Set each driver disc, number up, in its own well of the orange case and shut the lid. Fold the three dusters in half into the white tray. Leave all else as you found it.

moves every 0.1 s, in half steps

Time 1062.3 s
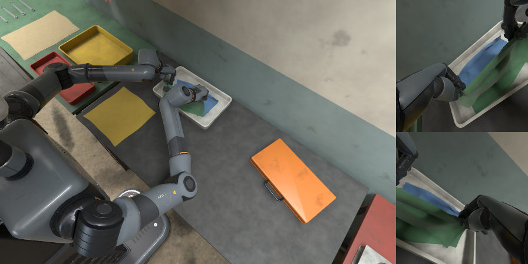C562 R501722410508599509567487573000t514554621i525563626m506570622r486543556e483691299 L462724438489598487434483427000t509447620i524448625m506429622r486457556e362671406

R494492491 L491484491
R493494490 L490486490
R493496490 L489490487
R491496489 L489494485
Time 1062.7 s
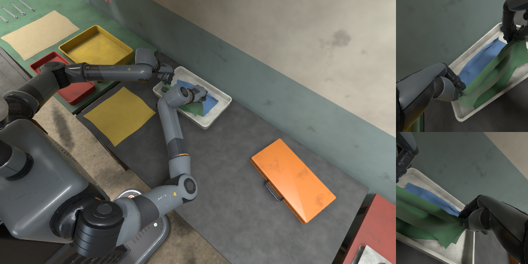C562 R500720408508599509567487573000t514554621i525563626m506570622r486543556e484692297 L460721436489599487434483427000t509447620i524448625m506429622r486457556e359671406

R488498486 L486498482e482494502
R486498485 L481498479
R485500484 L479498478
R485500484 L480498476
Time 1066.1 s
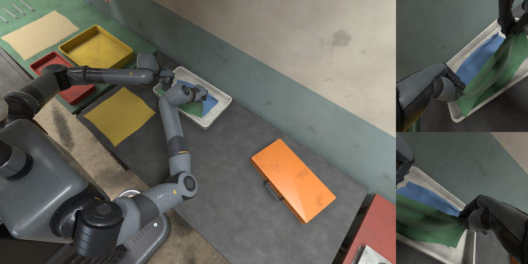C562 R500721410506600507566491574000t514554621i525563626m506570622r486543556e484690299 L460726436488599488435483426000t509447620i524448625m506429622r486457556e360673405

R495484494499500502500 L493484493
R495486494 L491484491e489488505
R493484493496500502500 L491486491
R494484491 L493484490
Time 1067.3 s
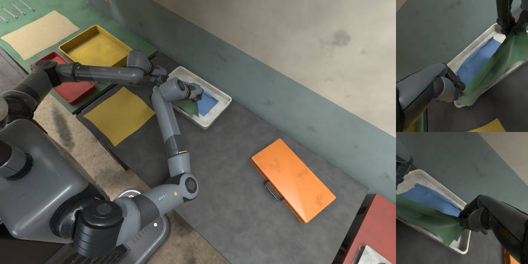C562 R494711402501600500567499574000t514554621i525563626m506570622r486543556e485690298 L453717428488599488435483426000t509447620i524448625m506429622r486457556e352669406

R484494478498500503500 L485496484
R480498476496500502500 L484500481
R477500474495500504500 L484502481
R477500474 L485502484
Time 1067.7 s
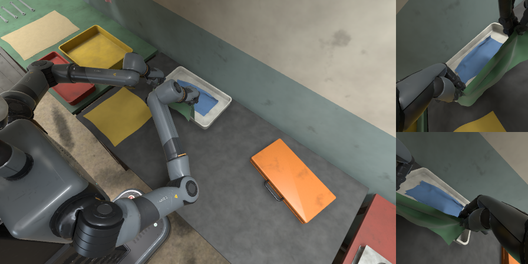C562 R489710397499600498567502574000t514554621i525563626m506570622r486543556e485692296 L450717425488599488435483426000t509447620i524448625m506429622r486457556e348669406

R484502481 L489502487
R493506490499500502500 L496506492
R503512502500500500500 L503514502
R511516513502500497500 L509524511
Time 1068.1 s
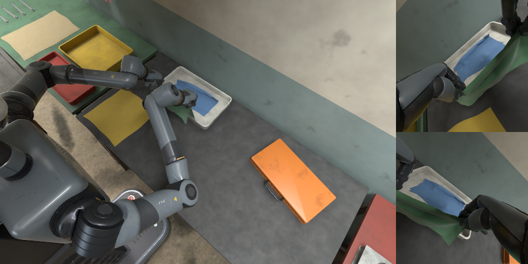C562 R487712395498600498567503574000t514554621i525563626m506570622r486543556e484693294 L449718423488599488435483426000t509447620i524448625m506429622r486457556e347669406

R514518518504500495500 L514524515
R514516518506500495500 L514518518
R514514515506500495500 L514512518
R514512515507500493500 L515512516
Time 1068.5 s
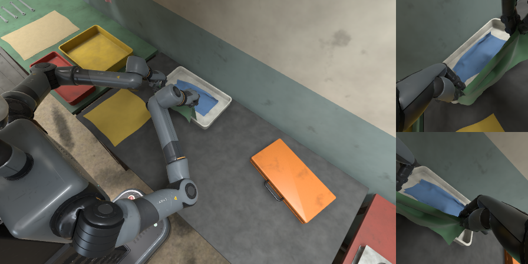C562 R490715399502600501567498574000t514554621i525563626m506570622r486543556e484693294 L452722427488598487435483426000t509447620i524448625m506429622r486457556e350671405

R515512516507500493500 L515512516
R517512517506500495500 L516510519
R516512519 L516508519
R516512519504500498500 L515510516
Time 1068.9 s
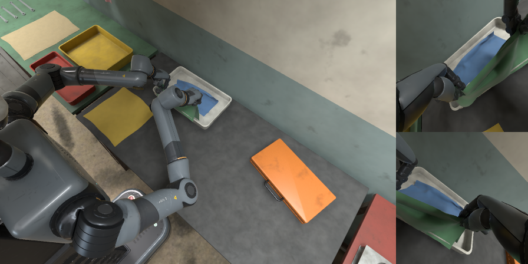C562 R494718403506600505567492574000t514554621i525563626m506570622r486543556e484693295 L456725431488598487435483426000t509447620i524448625m506429622r486457556e355672405

R516514519 L514510515
R515514516 L513508517
R515514516501500498500 L513508517e515496503
R514514518 L512510514
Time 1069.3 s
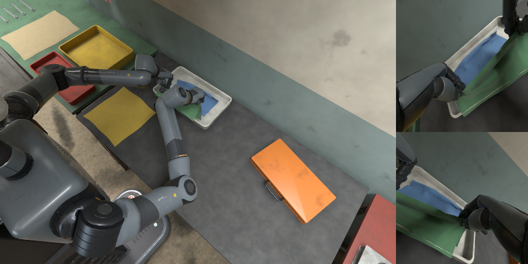C562 R498721407507600506567491574000t514554621i525563626m506570622r486543556e484692297 L459727434488598487435483426000t509447620i524448625m506429622r486457556e358673406

R514514518 L512510514
R514514515 L511510513
R514516515 L511510513
R514516515499500502500 L511510513
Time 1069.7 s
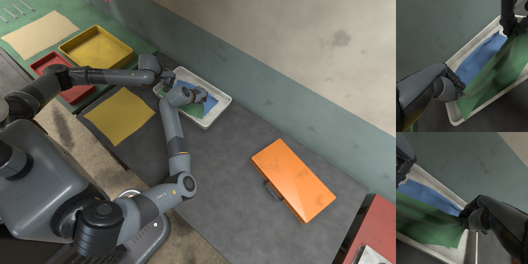C562 R501725410507600507567491574000t514554621i525563626m506570622r486543556e483691300 L461729437488598487435483426000t509447620i524448625m506429622r486457556e362673405

R512516514498500503500 L510510510
R512516514498500503500 L510512510
R511516513496500502500 L507512510
R509516511496500502500 L506510509
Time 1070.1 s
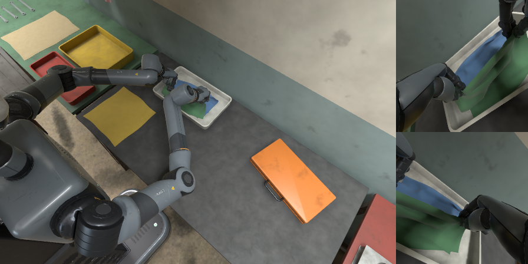C562 R504728413504600504567494574000t514554621i525563626m506570622r486543556e482689303 L463732440488598487435483426000t509447620i524448625m506429622r486457556e365674405

R510516510498500503500 L507510507
R510516507498500503500e500488510 L507510507
R507516507 L505512506
R507516507499500502500 L505512504
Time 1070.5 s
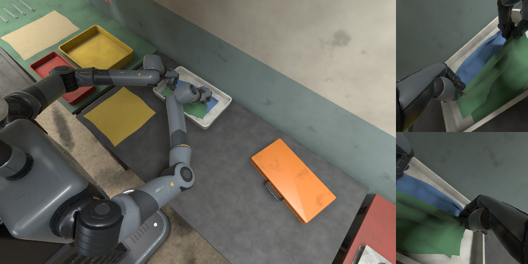C562 R506732415502600502567497574000t514554621i525563626m506570622r486543556e481687306 L465734441488598487434483426000t509447620i524448625m506429622r486457556e367674404

R505516506498500503500 L504510505
R504514505496500502500 L504508505
R505514504 L502508504
R505512504499500502500 L502508504
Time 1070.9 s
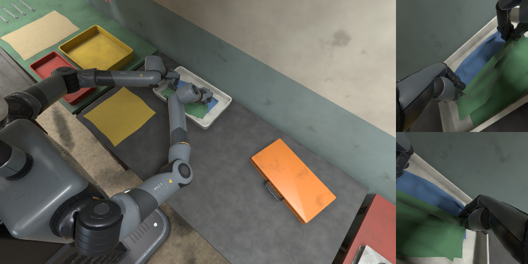C562 R506736416501600500567500574000t514554621i525563626m506570622r486543556e480686308 L466737442488598487435483426000t509447620i524448625m506429622r486457556e368675404

L502506501
R500502500
hold
hold
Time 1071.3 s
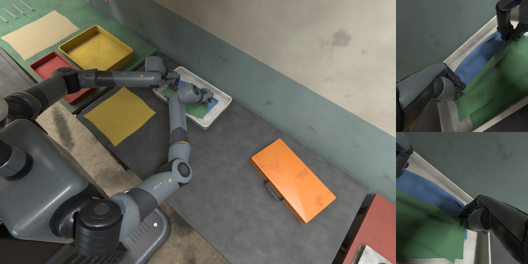C562 R507736417500600500567500574000t514554621i525563626m506570622r486543556e479686309 L466737442488599487434483426000t509447620i524448625m506429622r486457556e369675404

R502500501 L500498497
R505500504 L500498493
R508500503 L498498489498502499500
R509500504 L498498486
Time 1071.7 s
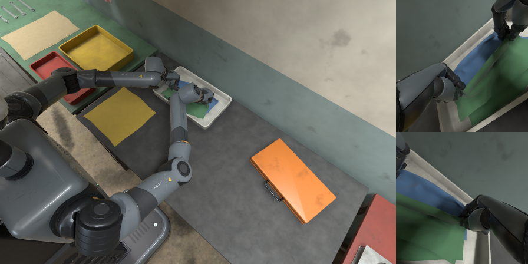C562 R508737417500600500567500574000t514554621i525563626m506570622r486543556e479685310 L466737441489598487434483427000t509447620i524448625m506429622r486457556e368675404

R509498504 L499498487500500500500
R508498503 L499500487
R506500502 L499500487
R506500502 L500500490t511477488i498522490m500502500
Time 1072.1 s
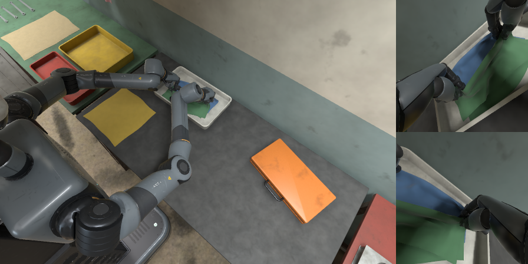C562 R509737418500600500567500574000t514554621i525563626m506570622r486543556e479684311 L466737438488599487434483427000t509447620i524448625m506429622r486457556e367676403

R506500502t505511494i499485494m500494499r500499502 L501498496t510488494i499514494m500503501r500501502
R505498504t503490501i500495498m500495501r500499505 L502498501t508509501i500498498m500504501r500501505
R505498504t503477503i500503499m500496502r500500507 L504498505t507523503i501488499m500504502r500503508
R502498504t503473503i500505500r500500507 L505498504t507525504i502483501m500504502r500502507
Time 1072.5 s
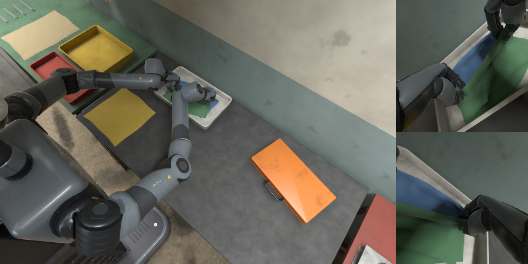C562 R511736419500600500567500574006t516541623i525562624m506566624r487542562e479683312 L466737438488598487434483427005t513459621i524443624m506433624r487460562e368676403

R502498504t503476501i501507500r500499505 L505496504t509525503i502483500r500501505
R502498504t500490500i500503500r500498504 L503496502t503511501i501493500r500500503
Rt500498500 L503498502t500502500i500500499
R502498501 Li500502500
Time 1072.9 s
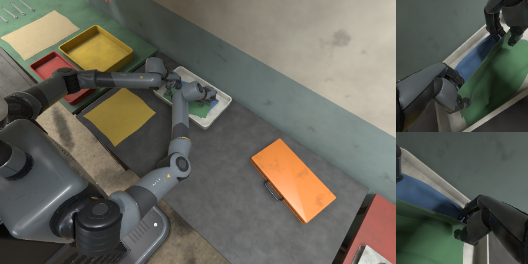C562 R511736419500600500567500574024t517526623i525567625m506566624r487540566e478682313 L467736439488598487434483427025t518475623i525432624m506434625r487460566e369676403

Lt499495500i500501500m500502499
Lt500492499i500501500m500504499r500499498
R500500500 Lt501490498i500502499m500505498r500500497
hold
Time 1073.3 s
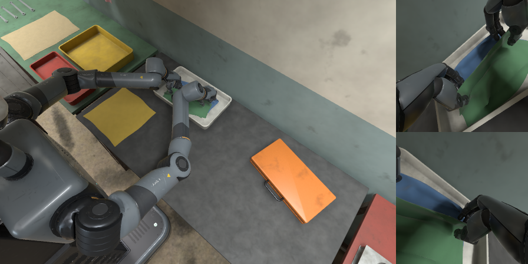C562 R511736420500600500567500574023t517527624i525567625m506566624r487540567e478682313 L467736439488598487434483427013t517466622i525434624m506439623r487460564e369676403

Lt500497500m500502500r500500497
Lt500502501i500500501m500500501r500500497
Lt499504501i500499501m500499501
Lt500503501i500500501m500500501r500499498
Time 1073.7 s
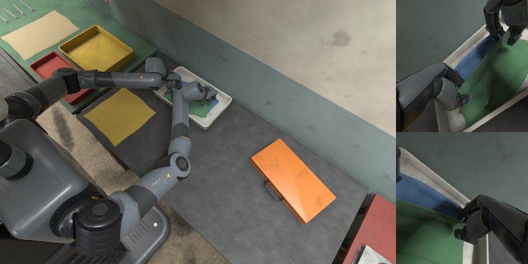C562 R511736420500600500567500574023t517527624i525567625m506566624r487540567e478682313 L467736439488598487434483427014t517467623i525434624m506439624r487460561e369676403

Lr500499500
Lr500500501
Lr500500502
Lt500499500i500501500m500501500r500500503
L502500501t500494498i500503499m500504498r500500502
R500500500500498500500 L502502501501500498500t501487496i499507498m500506497r500500499
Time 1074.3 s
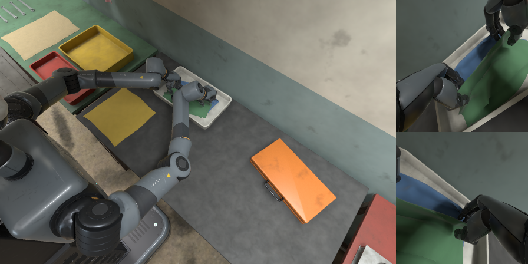C562 R511736420500600500567500574023t517527624i525567625m506566624r487540567e478682313 L467736439488598487434483427012t517467623i525436624m506440624r487459564e369676403

L503504502t501483494i499508497m500508496r500500497
L502504504501500498500
L502502504t501493498m500504499r500500497
L502502504504500498500r500500497
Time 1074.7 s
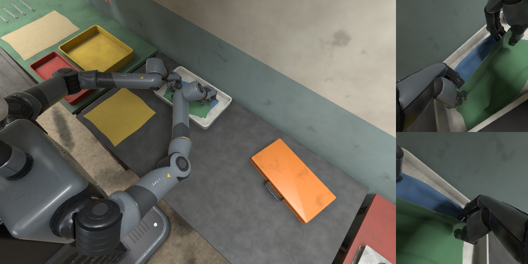C562 R511736420500600500567500575023t517527624i525567625m506566624r487540567e478682313 L468737440490599488434484427000t518457620i525441623m506445622r487459560e369676403

Li500504500
Lt500493497i500505499m500505498r500499498
L500500500
Lt500492497i500506498m500505498r500499499
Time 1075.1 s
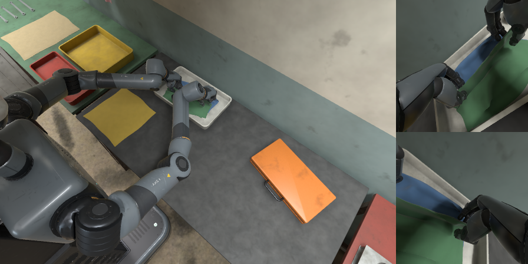C562 R511736420500600500567500575023t517527624i525567625m506566624r487540567e478682313 L468737440490599490434486427000t518457620i525441623m506445623r487458558e369676403

Lr500499499
hold
R502500501502500497500 L503498502501500498500
R502500504506500495500 L505498506502500497500m500506498
R505500506507500493500 L509498509502500497500t500491497
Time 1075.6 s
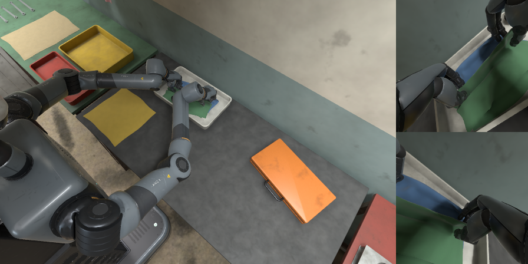C562 R512736420502600503567496575023t517527624i525567625m506566624r487540567e478683312 L469737441492599490433487426000t518457621i525441623m506446623r486457557e369676403

R509498509509500491500 L510498510505500496500
R509498511511500491500 L512498514506500495500
R509498511513500489500 L512498514505500496500
R511500513513500489500 L512496514505500496500
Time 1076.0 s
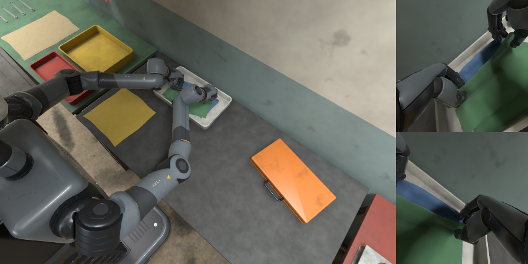C562 R514736423510599511566485574023t517527624i525567625m506566624r487540567e478684311 L472737444495600494433492426000t518457621i525441623m506446624r486457557e371677403

R511500513513500489500 L512496514506500495500
R509500511 L512498514506500495500m500506497
R509498511504500498500 L511498513505500494500
R509498511 L509498511504500495500
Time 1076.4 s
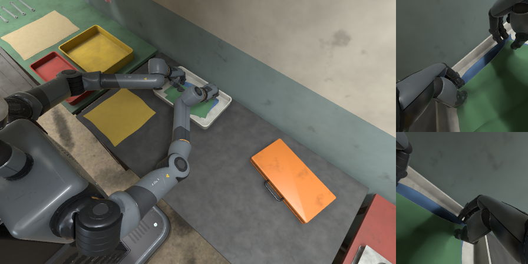C562 R517736426514598515565479573023t517527624i525567625m506566624r487540567e477684312 L474736447499600498433498426000t518457621i525441623m506446624r486457557e372677402

R510498510 L510498510505500496500
L508498506
hold
R500500500
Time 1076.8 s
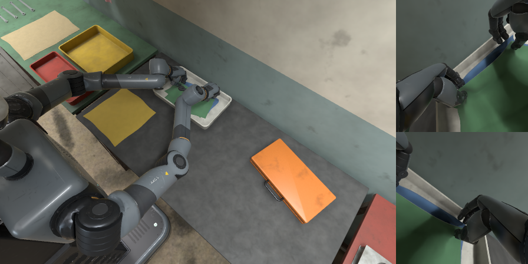C562 R518736427514598515565479573023t517527624i525567625m506566624r487540567e476682314 L476736448500600500433500426000t518457621i525441623m506446624r486457557e374677402

hold
hold
L498500496
L497500493501500498500
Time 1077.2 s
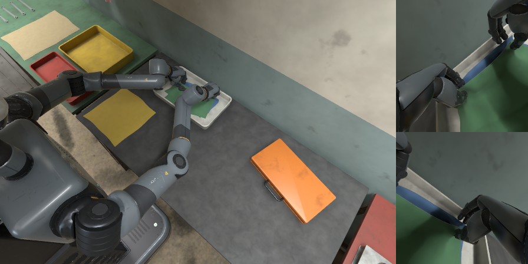C562 R518736427514598515565479573023t517527624i525567625m506566624r487540567e476682314 L475736448500600500433500426000t518457621i525441623m506446624r486457557e373677402

L497500490502498497500
L498502486
L497502483502500497500
L496502482e483502503
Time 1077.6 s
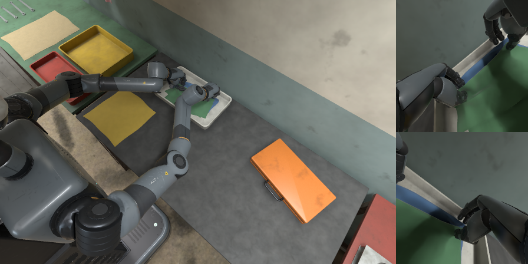C562 R518736427514598515565479573023t517527624i525567625m506566624r487540567e476682314 L475736445502600502433503425000t518457621i525441623m506446624r486457557e371679401

L497502480502500497500
L497502480504500498500
L497502483
L498500486501500498500
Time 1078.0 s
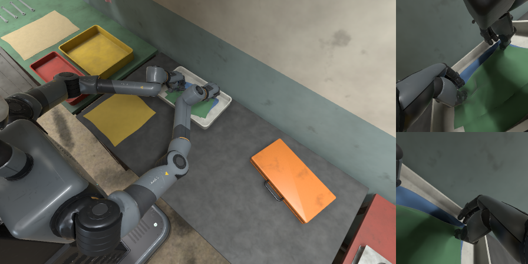C562 R518736427514598515565479573023t517527624i525567625m506566624r487540567e476682314 L474737441504600504433505426000t518457621i525441623m506446624r486457557e368680401

L498500489502500497500
L497500490
hold
L501500498
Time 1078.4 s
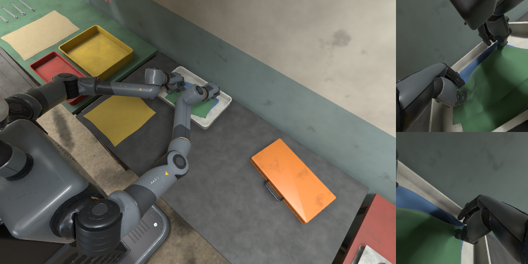C562 R518736427514598515565479573023t517527624i525567625m506566624r487540567e476682314 L474737440505600505434507426000t518457621i525441623m506446624r486457557e366681401

hold
hold
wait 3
L499498504
L500498510500502500500
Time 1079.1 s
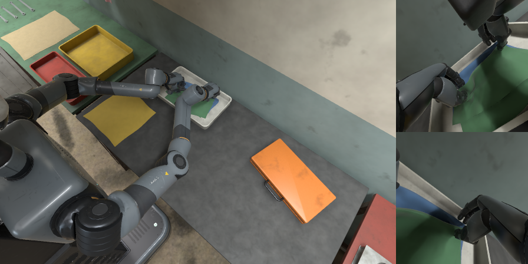C562 R518736427514598515565479573023t517527624i525567625m506566624r487540567e476682314 L474737440505600505433507426000t518457621i525441623m506446624r486457557e367681401

L503498517
L505498521
L505498524
L506498526
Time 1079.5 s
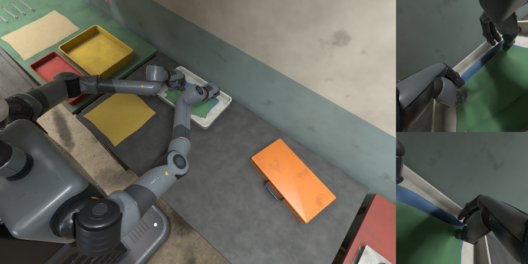C562 R518736427514598515565479573023t517527624i525567625m506566624r487540567e476682314 L475737445505600505433507426000t518457621i525441623m506446624r486457557e369680401

L506498522
L504498518
L502500511503500500500t500497498i500503499m500502498r500501502
L503498507504500498500t499508501i500497500m500494500r500502506
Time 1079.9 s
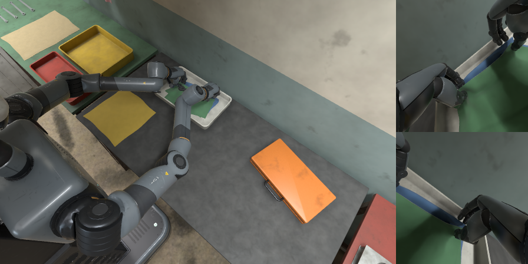C562 R518736427514598515565479573023t517527624i525567625m506566624r487540567e476682314 L476736449505600505433507426000t518457621i525441623m506445623r486458557e371679402

L503498502505500496500t499515502i501493501m500489501r500501507
L503498502506500495500t499517503i501492502m500488502r500500507
L503500502504500495500t499511502r500501505
L502500504504500495500
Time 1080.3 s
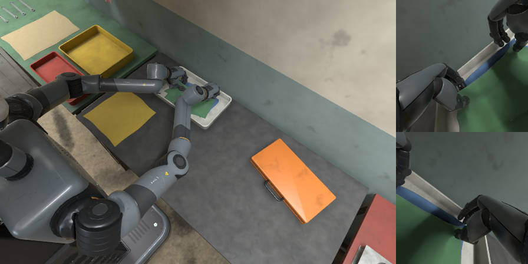C562 R518736427514598515565479573023t517527624i525567625m506566624r487540567e476682314 L477736450508599509433512427022t517472623i525434625m506434625r487459565e370680401

L504500505506500495500
L506498505506500495500
L508498506505500496500
L509498509505500496500
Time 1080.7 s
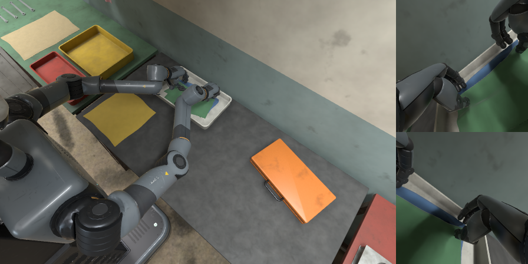C562 R518736427514598515565479573023t517527624i525567625m506566624r487540567e476682314 L478736451511599513434517427024t517474624i525433625m506433625r487460567e370681400

L511498513505500496500
L511498513504500495500
L512498514
L512498514
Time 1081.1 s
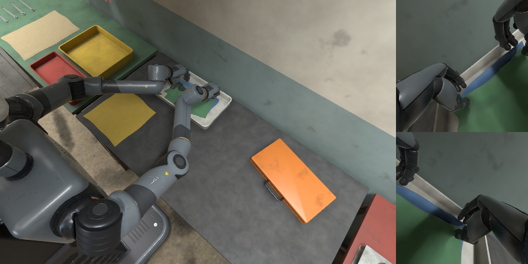C562 R518736427514598515565479573023t517527624i525567625m506566624r487540567e476682314 L481736454514598515434521428024t517474624i525433625m506433625r487460567e373681400

L510496510
L507496507
hold
L502500501
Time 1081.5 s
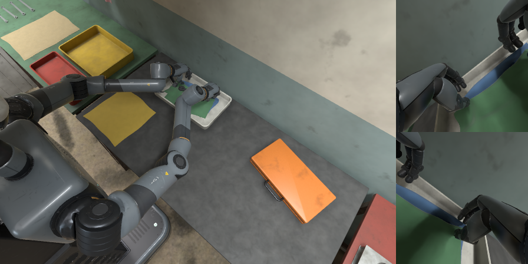C562 R518736427514598515565479573023t517527624i525567625m506566624r487540567e476682314 L482735456514598515434521428024t517474624i525433625m506433625r487460567e375680400

hold
hold
R500496500 L500496500
R498492499t499499500i500501500m500502500 L498492499t500502500i500498500m500498500
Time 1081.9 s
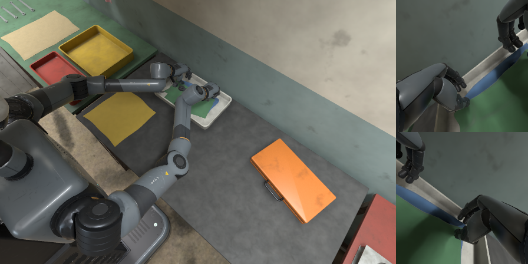C562 R518735427514598515565479573023t517527624i525567625m506566624r487540567e476682314 L482735456514598515434521428024t517474624i525433625m506433625r487460567e375680400

R500484497499500502500 L498486499499498502500t500503500i500497500m500497500e498486506
R500478497t500497500i500503500m500503500 L498480499498498503500t500502500i500498500m500498500
R500468497496500502500 L500472497498500503500t500506500i501494500m500494500
R499464494496500502500t500497500m500502500 L496468495498500503500t500502500i500498500m500499500
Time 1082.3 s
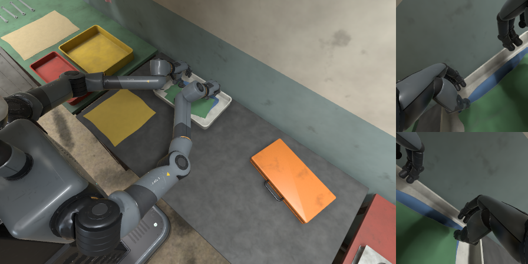C562 R517730426513598514566481573028t517524624i526569625m506569625r487540567e478681314 L482730455512598514434518427032t517477624i526429625m506429625r487460567e375678401

R494462488496500502500t500497500i500503500m500503500 L491466491495500504500t500507500i501494500m500494500
R491466481495500504500 L485470487494500505500t500501500i500499500m500499500
R490470476t500495500i500505500m500505500e524504478 L483476483493500507500t500506500i501494500m500493500
R488474472496500505500t500498500i500502500m500502500 L482480480493500507500t500501500i500499500m500499500
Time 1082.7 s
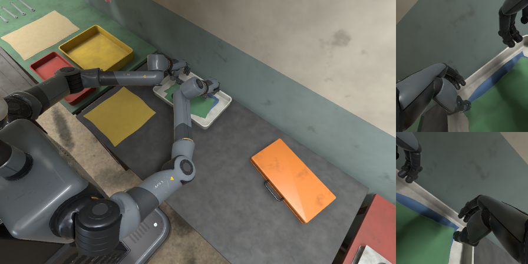C562 R515723422511599511566484574036t517521624i526573625m506573625r487540567e482682310 L479724452508599509434512426041t517482624i526424625m506424625r487460567e372675403

R489474470495500504500t500494500i500505500m500505500 L481480479493500507500t500506500i501494500m500494500
R488474472495500504500t500498500i500502500m500502500 L479484478493500507500t500501500i500499500m500499500
R485478469t500494500i501506500m500506500 L476488478493500507500t500507500i501494500m500494500
R486478468498500503500t500498500i500502500m500502500 L475492477493500507500t500501500i500499500m500499500
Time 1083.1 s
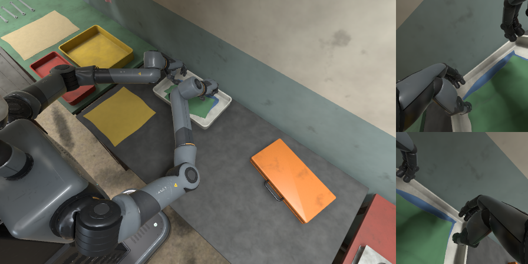C562 R512717415508599509566488574045t517516624i526578625m506578625r487540567e486684304 L474721447503600504433505426049t516486624i527420625m506420625r487460567e368673405

R487482466496500505500t500494500i501506500m500506500 L478496476491500509500t500507500i501494500m500494500
R487486466t500498500i500501500m500501500 L479498475491500509500t500502500i500499500m500499500
R486490465496500502500t500494500i501505500m500506500 L478500476493500507500t500507500i501493500m500493500
R487490463496502502500t500498500i500501500m500501500 L476504475493500507500t500502500i500498500m500498500e482492504
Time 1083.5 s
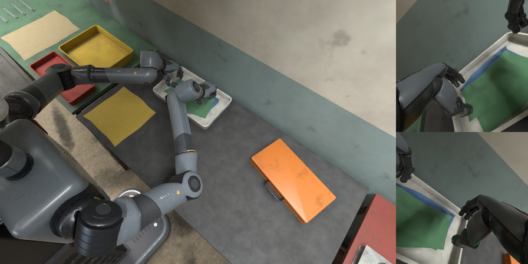C562 R509714408506600507566491574053t517512624i527581625m506582625r487540567e488687299 L469721442498600498433498426059t516491624i527415625m506415625r487460567e364672405

R485492462t500494500i501506500m500506500 L476506475493500507500t500507500i501493500m500493500
R487492463498500503500t500498500i500502500m500501500 L478504476493500507500t500503500i500498500m500498500
R487494463t500494500i501506500m500506500e512506474 L478504476493500507500t500508500i501493500m500493500
R486494465496500502500t500498500i500502500m500502500 L478502476494500505500t500503500i500497500m500497500
